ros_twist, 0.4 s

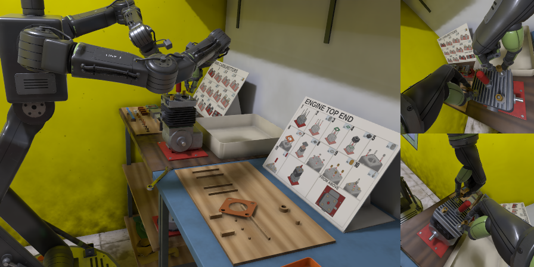R 530 -31 263, -7 6 -100, -28 96 8, 1, tips 16 36 124, 16 59 125, 7 45 63, -10 43 56, -22 42 51. L 459 40 264, 9 1 -100, -78 -62 -7, 1, tips 16 -35 124, 16 -58 125, 6 -45 63, -10 -43 56, -22 -42 51. Base. Camera 112 -1225 559, 34 87 -35, 94 -35 4

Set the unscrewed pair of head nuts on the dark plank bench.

right_twist: {linear: {x: -0.027, y: -0.097, z: 0.009}, angular: {x: -0.01, y: 0.00, z: -1.01}}
right_gripper: {position: 0.000}
right_thumb: {thumb_x: -0.004, thumb_y: -0.007, thumb_z: 0.005}
right_index: {index_x: -0.001, index_y: 0.008, index_z: 0.004}
right_middle: {middle_x: 0.000, middle_y: 0.000, middle_z: 0.000}
right_ring: {ring_x: 0.000, ring_y: 0.000, ring_z: 0.000}
right_little: {little_x: 0.000, little_y: 0.000, little_z: 0.000}
left_twist: {linear: {x: -0.049, y: 0.088, z: 0.005}, angular: {x: 0.00, y: 0.01, z: -0.80}}
left_gripper: {position: 0.000}
left_thumb: {thumb_x: -0.002, thumb_y: 0.006, thumb_z: 0.001}
left_index: {index_x: -0.002, index_y: -0.008, index_z: 0.004}
left_middle: {middle_x: 0.000, middle_y: 0.000, middle_z: 0.000}
left_ring: {ring_x: 0.000, ring_y: 0.000, ring_z: 0.000}
left_little: {little_x: 0.000, little_y: 0.000, little_z: 0.000}
cmd_vel: {linear: {x: 0.000, y: 0.000}, angular: {z: 0.000}}
